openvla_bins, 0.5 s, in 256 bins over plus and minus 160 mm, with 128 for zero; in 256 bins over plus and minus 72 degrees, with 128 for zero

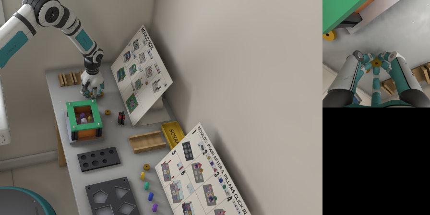R -335 -64 1801, -16 68 72, -38 -71 59, 22, tips 0 -18 146, 18 -5 147, 11 16 147, -11 15 146, -18 -6 146. Base. Camera 1335, 15 -68 -72

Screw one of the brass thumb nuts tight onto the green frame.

144 115 60 139 81 77 11 128 128 128 128 128 128 128 128 128 128 128 128 128 128 128 128 128 128
